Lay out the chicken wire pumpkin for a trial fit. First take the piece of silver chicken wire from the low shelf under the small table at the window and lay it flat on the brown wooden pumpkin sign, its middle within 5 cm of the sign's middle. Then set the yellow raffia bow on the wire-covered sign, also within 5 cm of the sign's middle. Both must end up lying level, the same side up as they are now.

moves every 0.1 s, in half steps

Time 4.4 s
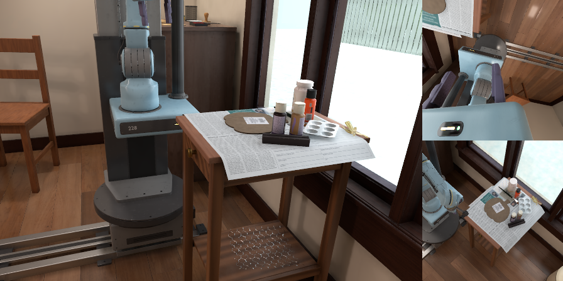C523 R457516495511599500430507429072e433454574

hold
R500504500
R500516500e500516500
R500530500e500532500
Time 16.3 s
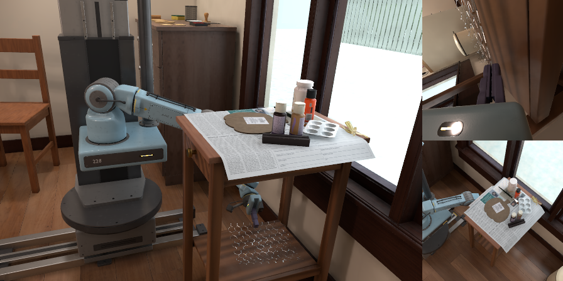C523 R551701518513542410494591541001e500611557

R489492522
R479482547
R470472568498500499500
R460468583
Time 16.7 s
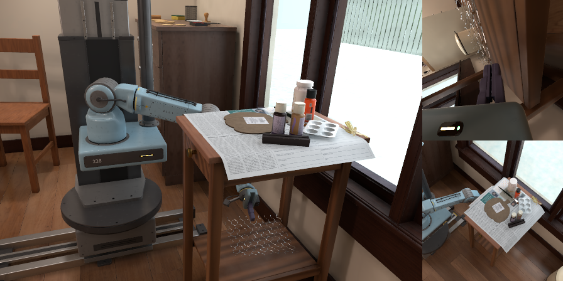C523 R548698525513542410494591541001e501605562

R458464592e505450551
R456462591e502452548
R456464591e498456553
R458464592
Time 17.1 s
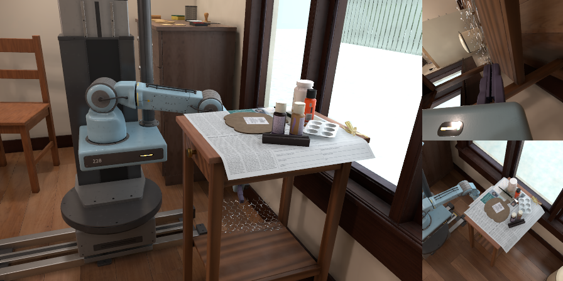C523 R538689547513541410495591541001e502594574

R457462589
R459458588
R460454586
R460448586499500502500
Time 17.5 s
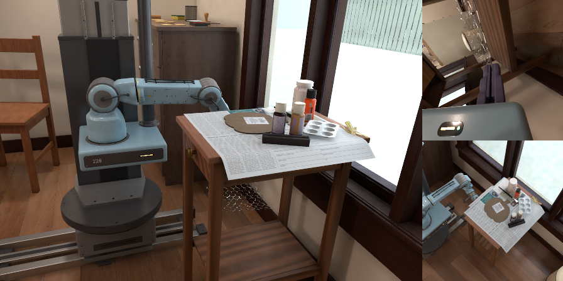C523 R528680567513541410495591541001e499584587

R462440580e483448546
R463436576e482448540
R467430568498500499500e480444540
R468426567498498499500e475438539
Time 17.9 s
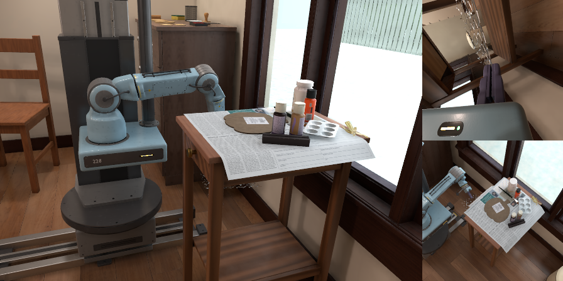C523 R520666584513541410494591540001e495572596

R471424564e474438535
R469422565
R472418562499498502500
R472416560
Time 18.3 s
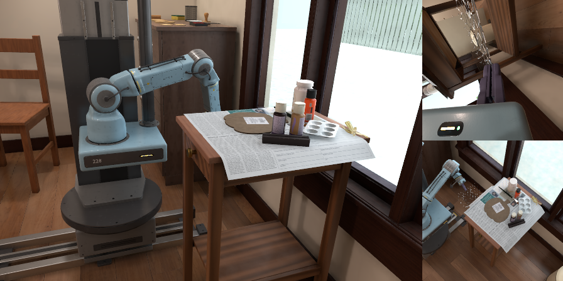C523 R514649598515541410494591540001e489558604

R474412551
R477408543
R481402536e465432505
R484402528498498499500e475436487
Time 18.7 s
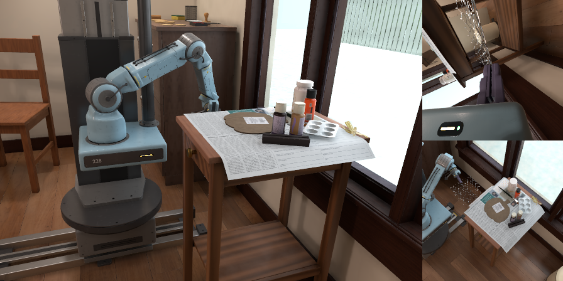C523 R508628608515541410493591540001e480543608

R488398518e473434480
R491396511e467432480
R493396502e463432479
R496394499e459432477
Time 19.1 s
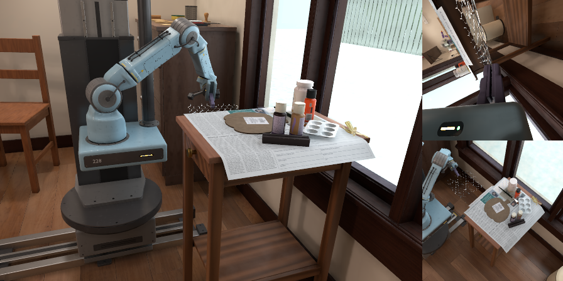C523 R506605611516541410493591540001e473528603

R497394495e459436474
R498396493e456438474
R500396484e455440473
R505398473e454442467
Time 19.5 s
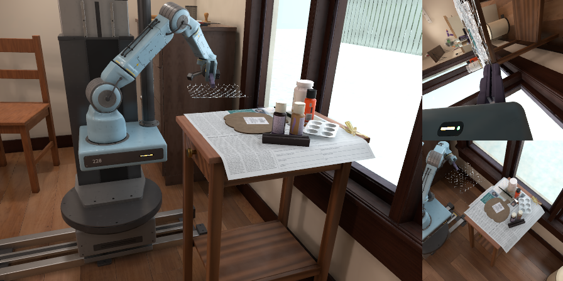C523 R505582609516541410493591540001e464514597

R512414451e457448461
R519430433
R526454415
R531478406
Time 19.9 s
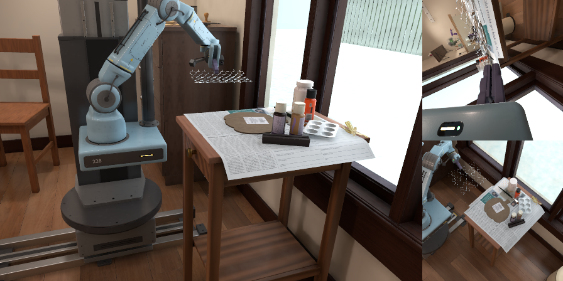C523 R509566595516541410493591540001e456503587

R533498403
R535508402
R536514403
R536516403
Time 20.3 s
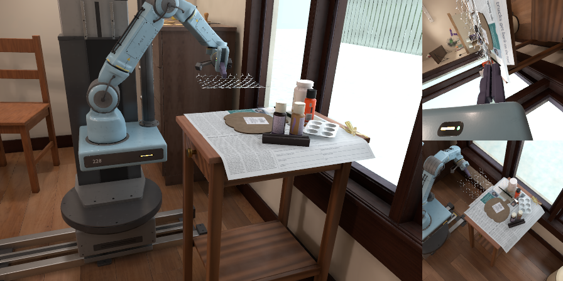C523 R517567573515541410493591540001e457501575

R535518402e513500446
R535516402e513502446
R533516403e514504452
R535516402
